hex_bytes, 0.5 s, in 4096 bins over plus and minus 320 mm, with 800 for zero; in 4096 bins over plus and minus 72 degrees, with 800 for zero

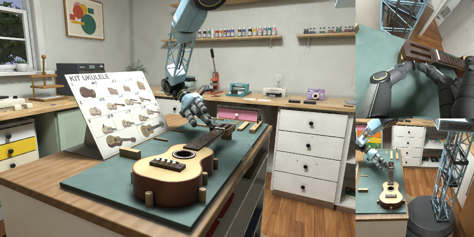R 137 237 936, 57 50 -65, -50 -41 -76, 13, tips 0 -19 177, 30 117 163, 0 17 179, -30 115 166. Base. Camera 307, 0 22 98, 100 -1 0

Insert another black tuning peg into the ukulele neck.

800800800800800800E108008077FE8008287DD80080080080082A7D5800800800
